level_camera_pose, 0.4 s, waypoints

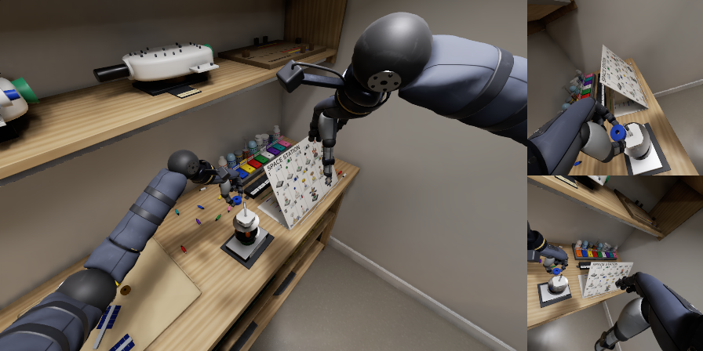R 114 248 362, 0 100 0, -3 0 100, 96, tips 15 -12 123, 21 106 124, 4 106 125, -13 107 122, -28 104 102. L -86 508 479, 22 97 -12, -48 0 -88, 14, tips 15 -26 124, 15 -65 126, 7 -44 64, -10 -42 57, -21 -41 52. Base. Head -2 41. Camera 776, 0 65 76, 100 0 0
R529562340500600500497500600096t500500500i500500500m500500500r500500500l500500500 L478627370522597488452500412014t500500500i500500500m500500500r500500500l500500500 B500500500 E500500

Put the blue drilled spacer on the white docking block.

L480627370523596488452501412000t500495499i501505499m500501502r500501501l501501501
